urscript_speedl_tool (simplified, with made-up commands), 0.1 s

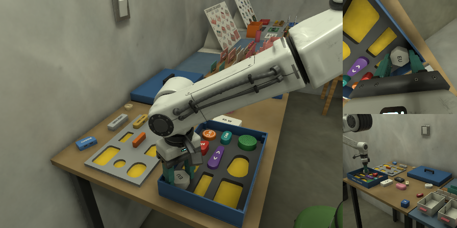R 1 450 427, 0 100 0, -85 0 -53, 49. Base. Camera 488, -2 52 85, 100 5 0

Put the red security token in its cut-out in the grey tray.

speedl(in_tool([-0.005, -0.009, -0.128, 0.00, 0.00, 0.00]), a=5)
rq_move(122)
set_base([0.000, 0.000, 0.00])
